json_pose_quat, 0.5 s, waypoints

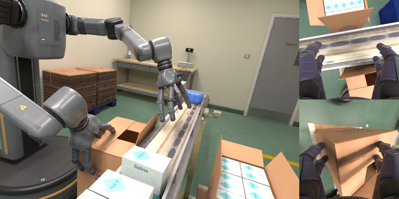R 598 -308 652, 3 58 -82, 4 81 58, 145, tips 22 -77 177, 22 86 176, -22 86 176, -22 -77 176. L 854 -132 799, 41 -9 -91, -30 -95 -5, 151, tips 22 88 176, 22 -88 176, -22 -88 176, -22 87 176. Camera 886 -823 1031, -21 94 -28, 96 25 12
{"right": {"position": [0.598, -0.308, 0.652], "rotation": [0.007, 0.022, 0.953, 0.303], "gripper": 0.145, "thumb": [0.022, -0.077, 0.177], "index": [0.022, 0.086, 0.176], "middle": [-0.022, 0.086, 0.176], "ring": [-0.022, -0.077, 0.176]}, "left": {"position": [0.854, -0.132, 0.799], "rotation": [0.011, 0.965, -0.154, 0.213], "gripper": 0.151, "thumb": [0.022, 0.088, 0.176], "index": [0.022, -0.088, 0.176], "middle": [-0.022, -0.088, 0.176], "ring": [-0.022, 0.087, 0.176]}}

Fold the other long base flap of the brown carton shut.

{"right": {"position": [0.597, -0.309, 0.652], "rotation": [0.012, 0.024, 0.954, 0.299], "gripper": 0.130, "thumb": [0.022, -0.075, 0.177], "index": [0.022, 0.078, 0.179], "middle": [-0.022, 0.079, 0.179], "ring": [-0.022, -0.069, 0.177]}, "left": {"position": [0.800, -0.125, 0.779], "rotation": [0.014, 0.967, -0.148, 0.209]}}
